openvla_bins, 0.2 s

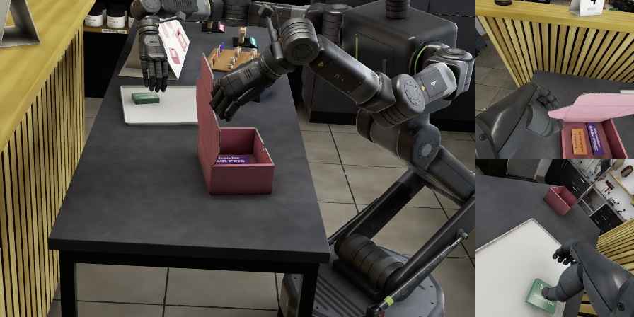R -231 -219 2130, -7 90 43, 33 43 -84, 64, tips 15 7 124, 21 87 125, 4 87 125, -13 87 122, -27 89 109. L -16 -120 1566, -18 45 87, 89 -29 34, 26, tips 15 -26 124, 21 -67 125, 4 -68 125, -12 -68 122, -27 -71 110. Base. Camera 1614, 7 -90 -43

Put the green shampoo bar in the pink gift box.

107 122 145 128 126 127 170 128 128 128 128 128 128 128 128 128 128 128 128 128 128 128 128 128 128 128 128 128 70 128 128 128 128 128 128 128 128 128 128 128 128 128 128 128 128 128 128
